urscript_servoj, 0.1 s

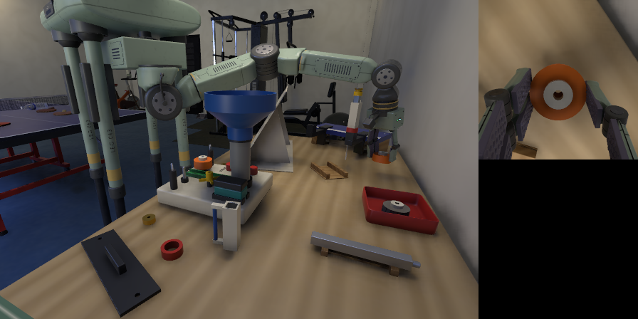R joints -64 112 115 60 71 74 117, 767 448 78, 8 23 -97, 95 -31 0, 51. Torso joints 616. Base. Camera 934 -394 313, -65 68 -34, 72 69 0
servoj([-1.1224, 1.9500, 2.0017, 1.0523, 1.2403, 1.2991, 2.0381])
rq_move(146)
set_torso([0.616])
set_base([0.000, 0.000, 0.0000])

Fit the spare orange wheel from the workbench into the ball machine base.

servoj([-1.1316, 1.9739, 1.8836, 1.0683, 1.2419, 1.4603, 1.8520])
rq_move(167)
set_torso([0.615])
set_base([0.000, 0.000, 0.0001])
